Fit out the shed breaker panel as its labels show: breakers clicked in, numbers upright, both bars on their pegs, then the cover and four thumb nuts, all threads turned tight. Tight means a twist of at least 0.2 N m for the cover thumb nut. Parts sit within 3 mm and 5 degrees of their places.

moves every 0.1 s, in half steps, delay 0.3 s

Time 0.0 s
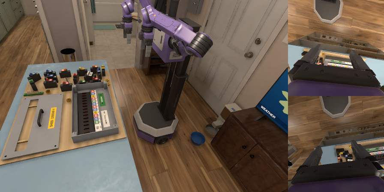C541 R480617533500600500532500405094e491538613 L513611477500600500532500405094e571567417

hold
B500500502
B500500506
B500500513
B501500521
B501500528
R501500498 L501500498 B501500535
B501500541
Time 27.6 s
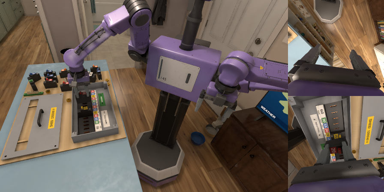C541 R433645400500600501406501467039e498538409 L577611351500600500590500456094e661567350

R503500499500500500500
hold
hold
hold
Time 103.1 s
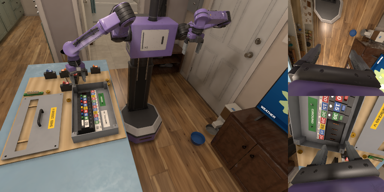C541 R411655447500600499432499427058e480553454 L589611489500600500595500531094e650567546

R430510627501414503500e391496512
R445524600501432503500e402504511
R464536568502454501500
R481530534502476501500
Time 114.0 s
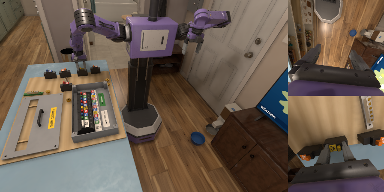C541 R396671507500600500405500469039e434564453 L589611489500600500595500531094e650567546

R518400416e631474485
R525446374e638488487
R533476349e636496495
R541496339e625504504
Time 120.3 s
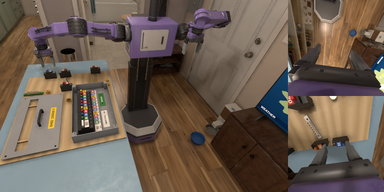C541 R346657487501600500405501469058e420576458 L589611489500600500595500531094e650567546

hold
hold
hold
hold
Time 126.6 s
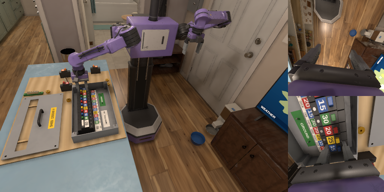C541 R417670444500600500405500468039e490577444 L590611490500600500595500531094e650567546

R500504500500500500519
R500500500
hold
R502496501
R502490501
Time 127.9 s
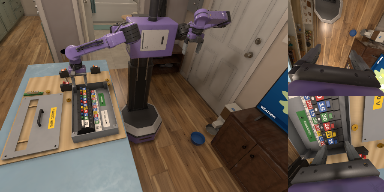C541 R413659446500600499405500468058e490571446 L589611489500600500595500531094e650567546

R406526539
R438532529
R473528512
R490514505
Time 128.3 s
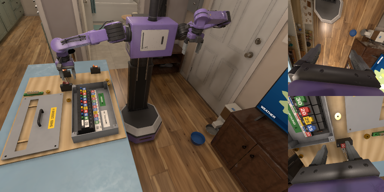C541 R392656454501600500405501469058e469572442 L589611489500600500595500531094e650568546

R498504499
hold
hold
hold
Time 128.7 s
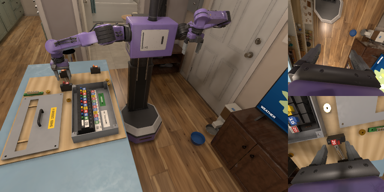C541 R384660458500600500405500469058e460575441 L589611489500600500595500531094e650567546

hold
R499528504
R498556506e481532494
R498570508e482536492
R497560503e485534493
R500536500
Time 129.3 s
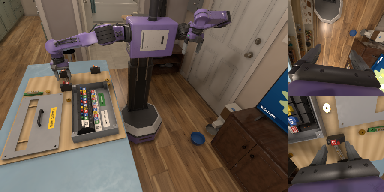C541 R384661458500600500405500469058e460575441 L589611489500600500595500531094e650567546

R500516500
hold
hold
hold
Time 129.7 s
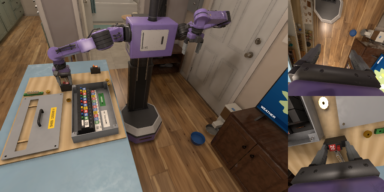C541 R383672459500600500405500469058e457581440 L589611489500600500595500531094e650567546

R500502500500500500460
R500502500500500500460
R500502500500500500460
R500504500500500500490
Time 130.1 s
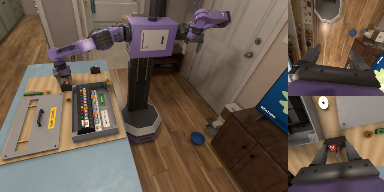C541 R383672459500600500405500469058e457581440 L589611489500600500595500531094e650567546

R500490500500500500490
R500466500500500500490
R500430500e519466506
R500396500e526452510
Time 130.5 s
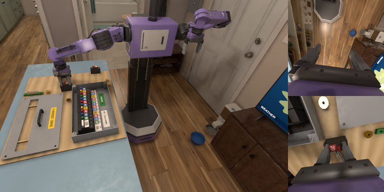C541 R384672459500600500405500469039e457581440 L589611489500600500595500531094e650567546

R513376498e539444515
R532376493e557442518
R562402484e582452520
R596440474500498500500e610468522
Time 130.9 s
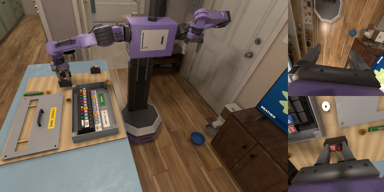C541 R383660458500600500405500469039e459576441 L589611489500600500595500531094e650567546

R622478465e628484526
R631502464e632494533
R613520469e607504532
R580534479e569512522
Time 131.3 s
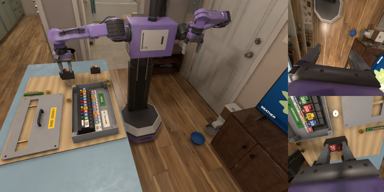C541 R395644455499600500405499469039e473567444 L589611489500600500595500531094e650567546

R543534489
R518524497
R504510499
hold
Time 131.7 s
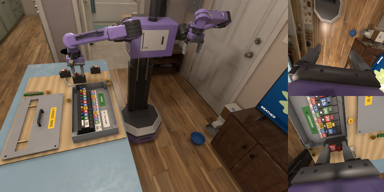C541 R413647450499600500405499468039e493568449 L589611489500600500595500531094e650567546

hold
hold
hold
hold
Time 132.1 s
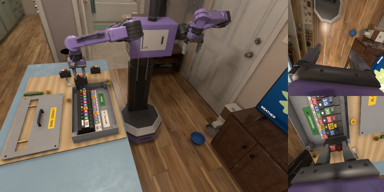C541 R414650450500600500405500468039e494569449 L589611489500600500595500531094e650567546

hold
hold
R500512500
R500528500
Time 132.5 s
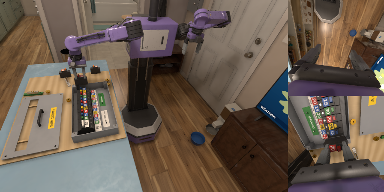C541 R414650450500600500405500468039e494569449 L589611489500600500595500531094e650567546

R500548500e488522486
R500560500e486530483
R501566498498500499500e487534481
R503566499
R501556498
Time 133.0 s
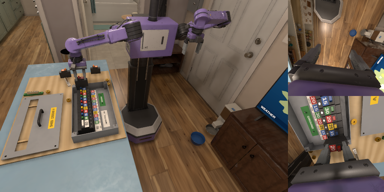C541 R414654450500600500405500468039e493570448 L589611489500600500595500531094e650567546

R500546500
R500536500500500500500
R502530501
R500526500e498522493
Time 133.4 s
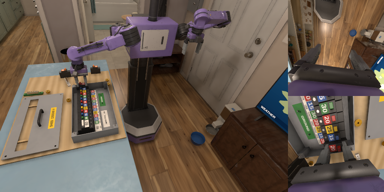C541 R415665450500600499405500468039e491576445 L589611489500600500595500531094e650567546

R500524500e495518494
hold
hold
hold
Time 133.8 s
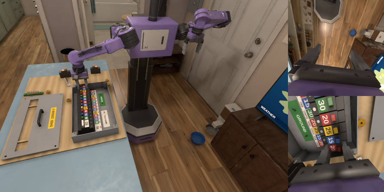C541 R415670450500600500405500468040e489578444 L589611489500600500595500531094e650567546

R500512500
R500504500500500500519
R500502500
R500500500
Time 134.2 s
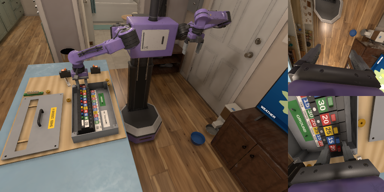C541 R415670450500600500405500468040e489579443 L590611490500600500595500531094e650567546

R503496499
R502490501
R500466500e508484507
R494444500500496500500e507474511
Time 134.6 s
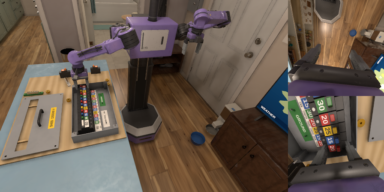C541 R414670450500600500405500468058e489578444 L589611489500600500595500531094e650568546

R464426495500480500500e484474503
R427426492500460500466e449480490
R387448487500438500500e405500474
R362476486500424500500e377516470
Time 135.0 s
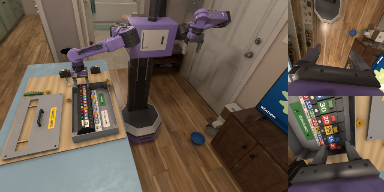C541 R414665450500600500405500468059e490576445 L589611489500600500595500531094e650567546

R348496483500418500500e359528474
R346502483500416500500e357532486
R346500483499416502500e358532499
R347500485499416502500e360534512
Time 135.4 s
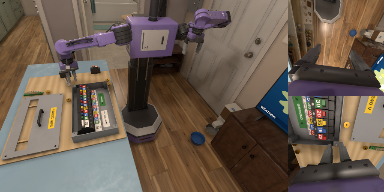C541 R398655448500600500420500440025e477574442 L589611489500600500595500531094e650567546

R348500483499416502500e362534526
R348504483499416502500e357536541
R349506481497416501500e358538558
R357512482497420501500e364544572
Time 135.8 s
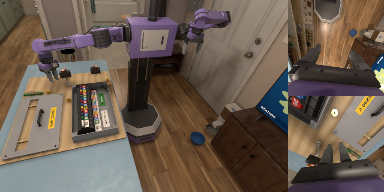C541 R371655445501600500460501409025e452580441 L589611489500600500595500531094e650567546

R389524486497438501500
R425534491497458503500
R463528492497480503500
hold
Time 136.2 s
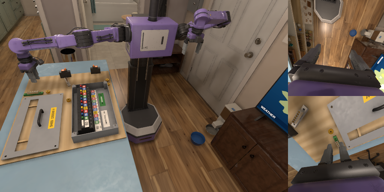C541 R345656442501600501509501400025e426586450 L589611489500600500595500531094e650568546

R499504496
hold
hold
hold
